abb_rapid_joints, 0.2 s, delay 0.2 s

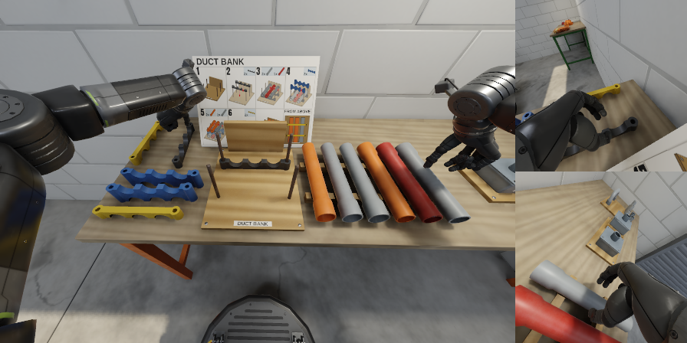R joints 126 66 -114 93 70 -103 111, 502 -500 97, 0 7 -100, -1 -100 -7, 49, tips 15 15 124, 23 79 125, 6 79 125, -10 40 66, -22 39 60. L joints 113 26 -110 66 63 -90 141, 709 291 86, 44 2 -90, 4 -100 0, 29, tips 15 -25 125, 23 -68 125, 6 -69 126, -10 -40 66, -21 -39 60. Torso joints 170. Base. Head 1 39. Camera 171 0 446, 65 1 -76, 1 -100 0
T_ROB_R: MoveAbsJ [126.4,66.0,-113.6,92.6,69.5,-102.9,111.3], vmax, fine, tool0;
T_ROB_R: g_MoveTo 49.3;
T_ROB_R: Set_thumb [15.1,14.6,124.4];
T_ROB_R: Set_index [23.5,78.6,125.3];
T_ROB_R: Set_middle [6.3,79.1,125.2];
T_ROB_R: Set_ring [-10.1,40.3,65.8];
T_ROB_R: Set_little [-21.6,39.0,59.8];
T_ROB_L: MoveAbsJ [112.7,25.6,-110.3,65.7,62.8,-89.9,141.5], vmax, fine, tool0;
T_ROB_L: g_MoveTo 28.8;
T_ROB_L: Set_thumb [15.2,-25.2,124.7];
T_ROB_L: Set_index [23.5,-68.5,125.0];
T_ROB_L: Set_middle [6.1,-69.5,125.6];
T_ROB_L: Set_ring [-9.9,-40.3,65.9];
T_ROB_L: Set_little [-21.2,-39.3,59.7];
Set_torso [169.9];
Set_base [0.0,0.0,0.0];
Set_head [0.9,38.7];

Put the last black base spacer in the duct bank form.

T_ROB_R: MoveAbsJ [126.2,66.0,-113.6,92.6,69.5,-102.8,111.4], vmax, fine, tool0;
T_ROB_R: g_MoveTo 49.2;
T_ROB_R: Set_thumb [15.2,14.4,124.4];
T_ROB_R: Set_index [23.5,78.3,125.3];
T_ROB_R: Set_middle [6.2,79.4,125.4];
T_ROB_R: Set_ring [-10.2,40.3,65.7];
T_ROB_R: Set_little [-21.1,39.7,59.5];
T_ROB_L: MoveAbsJ [111.6,25.1,-111.2,65.1,62.8,-89.1,142.6], vmax, fine, tool0;
T_ROB_L: g_MoveTo 29.2;
T_ROB_L: Set_thumb [15.0,-25.2,124.7];
T_ROB_L: Set_middle [6.1,-69.3,125.6];
T_ROB_L: Set_ring [-9.9,-40.4,66.0];
T_ROB_L: Set_little [-21.0,-39.3,59.8];
Set_base [-0.2,0.1,0.0];
Set_head [0.7,38.6];
